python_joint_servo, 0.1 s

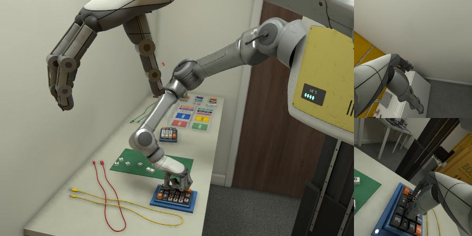R joints 17 63 -57 82 -74 77 48, 318 -353 37, -10 10 -99, -71 69 14, 10, tips 17 32 122, 18 70 124, 7 47 79, -11 44 70. L joints 90 42 -59 107 64 -97 78, 674 35 577, 0 0 -100, -100 0 0, 104, tips 9 10 133, 25 -112 135, 6 -113 135, -11 -113 131. Torso joints 883. Base. Camera 784 388 697, -47 -79 -39, -87 48 7
right.servo_j([0.294, 1.092, -0.993, 1.423, -1.289, 1.336, 0.830])
right.gripper.move(0.010)
right.move_thumb(0.017, 0.032, 0.122)
right.move_index(0.018, 0.070, 0.124)
right.move_middle(0.007, 0.047, 0.079)
right.move_ring(-0.011, 0.044, 0.070)
left.servo_j([1.568, 0.729, -1.026, 1.859, 1.117, -1.696, 1.369])
left.gripper.move(0.104)
left.move_thumb(0.009, 0.010, 0.133)
left.move_index(0.025, -0.112, 0.135)
left.move_middle(0.006, -0.113, 0.135)
left.move_ring(-0.011, -0.113, 0.131)
torso.move(0.883)
base.move(0.000, 0.000, 0.000)

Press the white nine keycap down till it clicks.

right.servo_j([0.295, 1.070, -1.000, 1.386, -1.296, 1.332, 0.810])
right.move_thumb(0.016, 0.032, 0.122)
right.move_index(0.018, 0.069, 0.124)
right.move_middle(0.007, 0.047, 0.081)
left.servo_j([1.569, 0.727, -1.028, 1.855, 1.116, -1.695, 1.368])
